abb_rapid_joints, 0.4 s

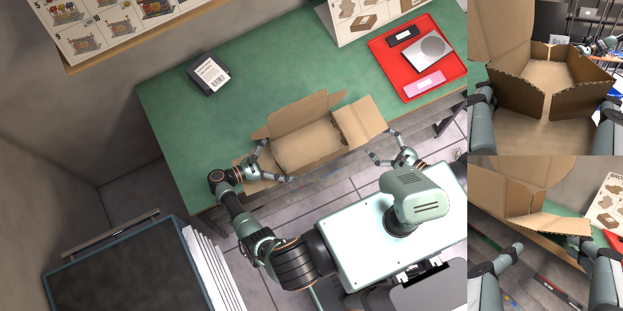R joints -37 10 93 143 -31 -74, 358 -207 834, 90 38 -19, 43 -83 37, 68, tips 0 -43 146, 12 42 147, -12 42 147. L joints 14 11 51 89 -92 -22, 453 109 853, 1 -98 -19, -100 -2 4, 126, tips 0 86 138, 12 -79 144, -12 -79 143. Torso joints 801. Base. Camera -19 260 2571, 30 0 -95, -41 -90 -13
T_ROB_R: MoveAbsJ [-37.5,10.1,93.2,143.4,-30.9,-74.5], vmax, fine, tool0;
T_ROB_R: g_MoveTo 68.4;
T_ROB_R: Set_thumb [0.0,-43.4,145.5];
T_ROB_R: Set_index [11.5,41.9,146.6];
T_ROB_R: Set_middle [-11.5,42.2,146.9];
T_ROB_L: MoveAbsJ [14.2,10.8,51.3,88.6,-91.7,-22.2], vmax, fine, tool0;
T_ROB_L: g_MoveTo 126.1;
T_ROB_L: Set_thumb [0.0,85.5,138.2];
T_ROB_L: Set_index [11.5,-78.9,143.8];
T_ROB_L: Set_middle [-11.5,-79.2,142.7];
Set_torso [801.1];
Set_base [0.0,0.0,0.0];

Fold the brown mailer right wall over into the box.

T_ROB_R: MoveAbsJ [-41.0,11.9,103.3,131.9,-24.9,-71.2], vmax, fine, tool0;
T_ROB_R: g_MoveTo 68.5;
T_ROB_R: Set_thumb [0.0,-43.6,145.5];
T_ROB_R: Set_index [11.5,42.6,146.5];
T_ROB_R: Set_middle [-11.5,42.3,146.9];
T_ROB_L: MoveAbsJ [14.4,10.7,50.9,88.5,-91.8,-22.3], vmax, fine, tool0;
T_ROB_L: Set_thumb [0.0,70.6,144.5];
T_ROB_L: Set_index [11.5,-63.0,149.7];
T_ROB_L: Set_middle [-11.5,-67.6,146.8];
Set_base [0.1,0.0,0.0];
